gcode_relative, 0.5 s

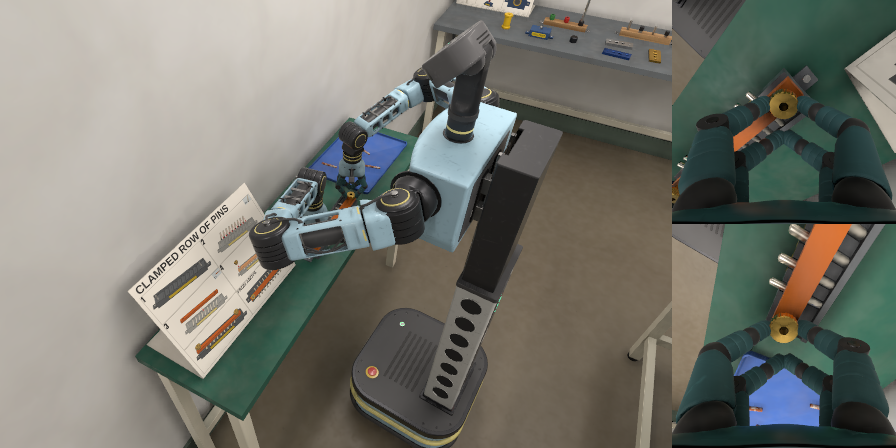R 401 -134 59, 0 0 -100, 86 51 0, 20, tips 19 -18 130, 19 18 132, -19 5 126, -19 -5 126. L 387 106 58, 0 0 -100, 63 78 0, 20, tips 19 18 130, 19 -18 131, -19 -5 126, -19 5 126. Base. Camera -191 911 1134, 37 -59 -72, -85 -53 1

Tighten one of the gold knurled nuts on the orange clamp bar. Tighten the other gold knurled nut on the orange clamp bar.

T1 G91 G1 X-5.7 Y-1.9 Z-0.1 A0.0 B-0.1 C-18.2 S4.8
T2 G91 G1 X-4.2 Y-3.6 Z-0.1 A-0.1 B0.2 C-18.7 S5.1
